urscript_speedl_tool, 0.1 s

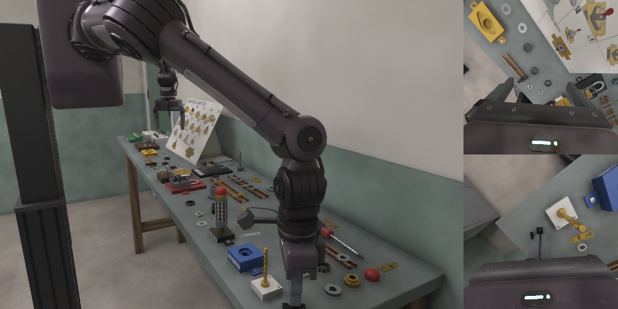R 108 388 480, 0 100 0, 5 0 100, 2. L -278 240 1404, 0 100 0, 97 0 -23, 110. Base. Camera 411, 0 26 97, 100 1 0

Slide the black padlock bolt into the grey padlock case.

speedl(in_tool([0.001, -0.003, -0.099, 0.00, 0.00, 0.00]), a=5) # right
rq_move(255) # right
speedl(in_tool([0.000, 0.000, 0.000, 0.00, 0.00, 0.00]), a=5) # left
rq_move(0) # left
set_base([0.000, 0.000, 0.00])
